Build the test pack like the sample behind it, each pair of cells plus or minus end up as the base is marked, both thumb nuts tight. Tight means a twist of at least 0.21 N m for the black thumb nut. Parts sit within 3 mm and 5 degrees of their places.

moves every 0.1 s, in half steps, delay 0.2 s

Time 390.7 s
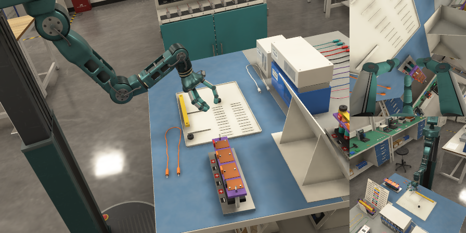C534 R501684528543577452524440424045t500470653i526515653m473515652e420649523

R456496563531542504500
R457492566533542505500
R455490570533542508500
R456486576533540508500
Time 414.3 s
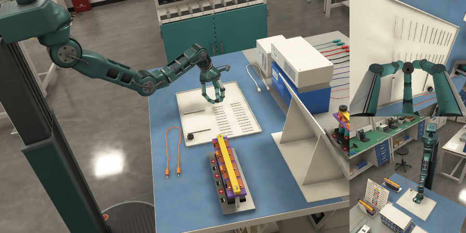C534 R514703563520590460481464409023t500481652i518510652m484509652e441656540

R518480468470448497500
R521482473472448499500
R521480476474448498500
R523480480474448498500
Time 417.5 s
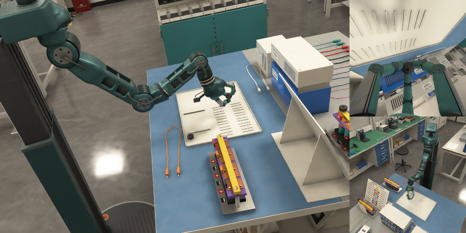C534 R525692550549572549516438577023t500481652i518510652m484509652e439663523

R483508465480448495500i485490492m515490491
R484508461478448494500i485490492
R485510457478448494500i485490492m515490492
R485512454477450493500
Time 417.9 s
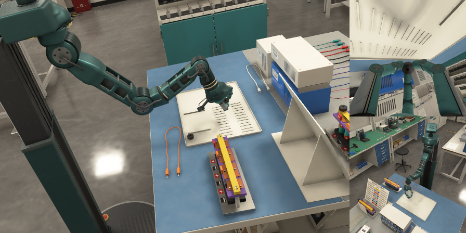C534 R520694543529579554478450584022t500481652i517510652m484509652e439664518

R486512450477450493500i485490492m515490492
R489512444475450491500i485490492m515490491
R491512441474450490500i485490492m515490491
R493512439473452491500i485490492m515490491
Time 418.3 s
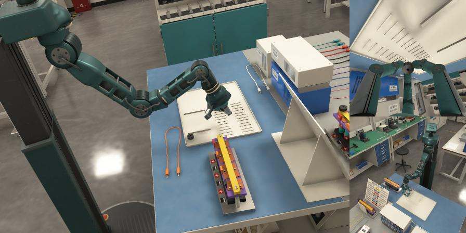C534 R517697532514586548446466577022t500481652i517510652m484509652e438665514

R495510437473456491500i485490492m515490492
R497510438473460491500i485490492m515490492
R497508444474466493500i485490492m515490492
R498504455478472494500i485490492m515490491
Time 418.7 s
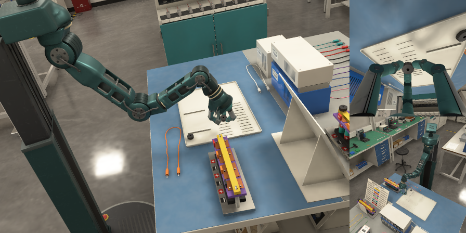C534 R516699518506594534422483560022t500481652i517510652m484509652e437666510

R500502467484480497500t500510496i488491494m513491493
R500502479489488498500t500508497i490493495m510493495
R501500490i490493495m510493495
R500500497499498499500i490492495m510493494
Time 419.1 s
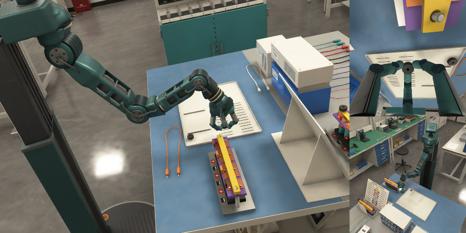C534 R516700510504597523413493548022t500481652i517510652m484509652e436666509

Ri490492495m510493494
Ri490492495m510493494
R500498500i490492495m510493495
R500492500t500509496i490492495m510493495e501492499
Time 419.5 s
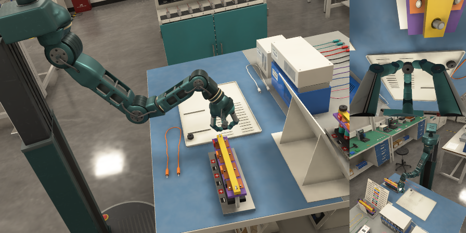C534 R516700510505597522412493547023t500480652i517510652m484509652e436666509

R500478500i490492495m510493495e501478499
R500462500i490492495m510492495e501462499
R500448500i490492495m510492495e503454500
R500444500i490492495m510492495e506452500
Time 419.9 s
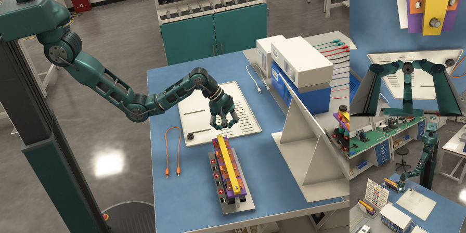C534 R516697510505597522412493548023t500481652i518510652m484509652e436664509

R500450500i490492495m510492495e503456500
R500458500i490492495m510492495e500458500
R500460500i490492495m510492495e500458500
R500460500i490492495m510492494e500458500
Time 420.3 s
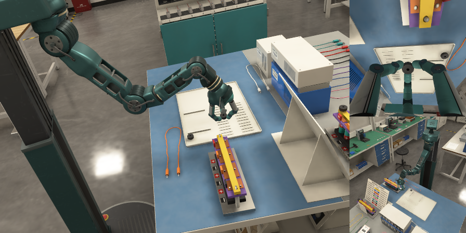C534 R516685510505597522412493548023t500481652i517510652m484509652e437653509

R500458500i490492495m510492494e500458500
R500460500i490492495m510492494e500458500
R500468500i490492495m510492495e497460500
Ri490492495m510492495e497474500
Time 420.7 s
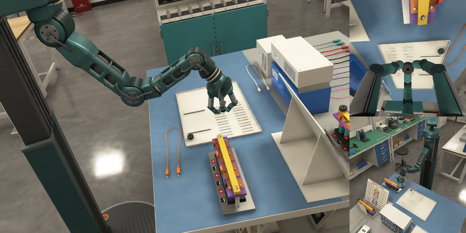C534 R516677510505597522412493548023t500481652i518510652m484509652e437646509

Ri490492495m510492495
Ri490492495m510492495
R500498500i490492495m510492495
Ri490492494m510492494
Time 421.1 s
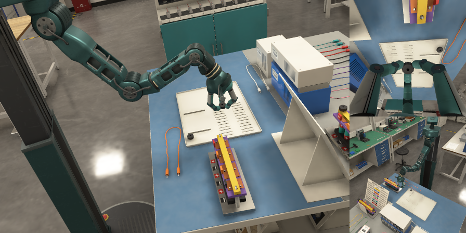C534 R516675510504597522412493548023t500481652i518510652m484509652e436641509

Ri490492494m510492494
R497502492499500501500i490492495m510492494
R495506482496498502500i491492495m510492494
R491514468492496500500i491492495m510492494
R488518457487496502500i490492495m510492495
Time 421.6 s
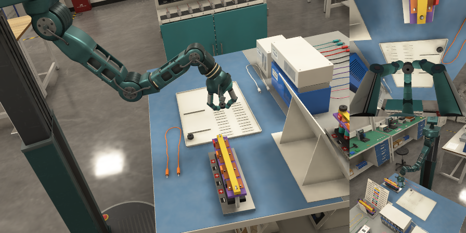C534 R515675509504598521412493548023t500481652i517510652m484509652e436641508

R482524443483496504500i490492495m510492495
R480526433480494504500i491492495m510492495
R481524434480494504500i491492495m510492494
R483520444483496501500i491492495m510492494
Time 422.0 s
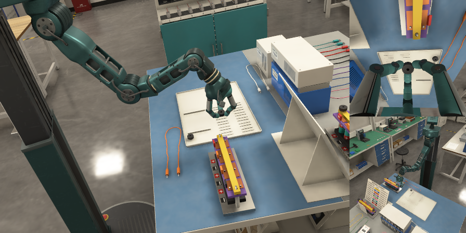C534 R513679500502599514411496546023t500481652i517510652m484509652e434642507

R488516462489496501500i491492495m510492494
R492512476492498500500i491492495m510492495
R496506486i491492495m510492495
R498504496497500500500i491492495m510492495
